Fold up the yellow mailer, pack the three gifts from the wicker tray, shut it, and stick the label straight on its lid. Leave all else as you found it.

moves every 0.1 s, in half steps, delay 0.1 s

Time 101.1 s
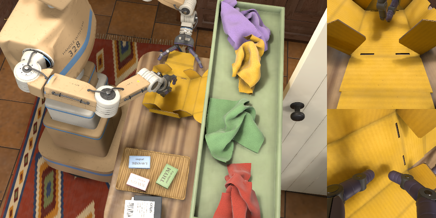C562 R513901496534584543552446566020t500481646i500518646e450823431 L523905529482547413402499520126t500602626i500398629e485840589

hold
R498502500500498500500 L494502498
R500514502500486500500 L492510488
R502526504500478500500 L490520476
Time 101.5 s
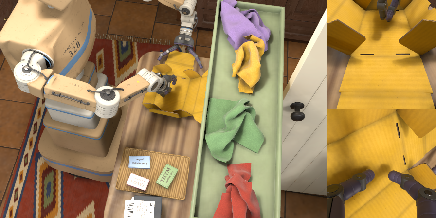C562 R513901496533584543551446567020t500481646i500518646e451824432 L523905528483547413402499519126t500602626i500398629e484841588

R500528502500484500500 L488524468500500498500
R498524498 L485524464
R496522498 L485518458
R494524496 L485512452500500500500
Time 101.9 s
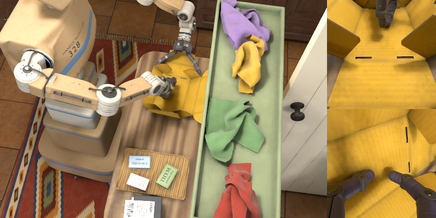C562 R513906497528584546544446572018t500484645i500518646e451826435 L521910521483547413402500520126t500602626i500398629e483844583

R494522496t500496502 L485506450
R496516498500498500500t500491504 L487502454
R496512500t500488505 L492490472
R496510502500500500500t500485506 L496478490
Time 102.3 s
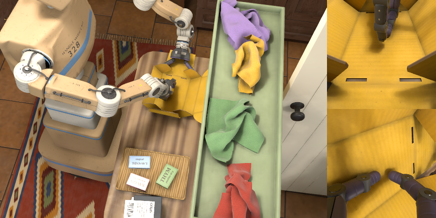C562 R513908496528584546543446572011t500490642i500518646e451827434 L518911512483547414402500520126t500602626i500398629e482845578

Rt500484506 L498472496e508484500
Rt500482506 L498470500e508484500
Rt500481506 L498480500
Rt500480506 L496490500
